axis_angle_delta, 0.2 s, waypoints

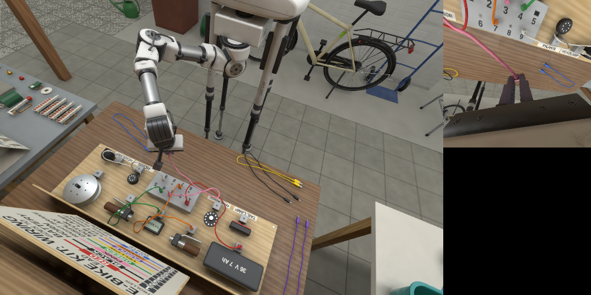R 719 -43 1002, -26 -16 -95, 50 -86 1, 11. Base. Camera 1041 254 1658, -54 -16 -83, -41 91 9

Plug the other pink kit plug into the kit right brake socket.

position: 5.1 -2.9 -0.4; rotation: 0.45 -0.85 -0.27 15.2; gripper: 0.0
base: 0.0 0.0 0.0
